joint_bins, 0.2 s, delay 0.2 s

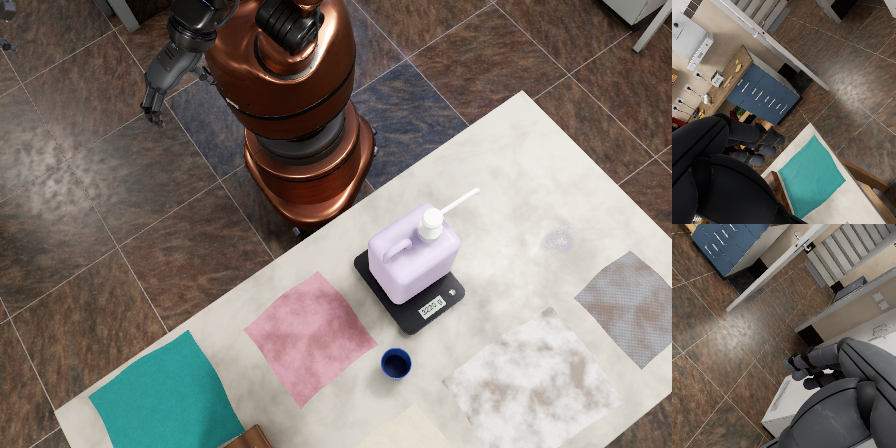R joints -34 53 34 25 113 -91 -145, 553 84 1403, 0 0 -100, 100 0 0, 81, tips 13 -10 103, 18 89 104, 3 90 105, -11 90 102. L joints 15 -20 0 88 -8 69 -19, 320 369 1431, 3 0 -100, -100 -5 -3, 81, tips 13 10 103, 18 -89 104, 3 -89 105, -11 -90 102. Torso joints 213. Camera 358 931 2163, -14 -32 -94, -82 57 -7

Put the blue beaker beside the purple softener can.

128 129 128 127 128 128 127 255 128 128 128 128 128 128 128 128 128 128 128 128 139 124 120 158 125 77 144 255 128 128 128 128 128 128 128 128 128 128 128 128 128
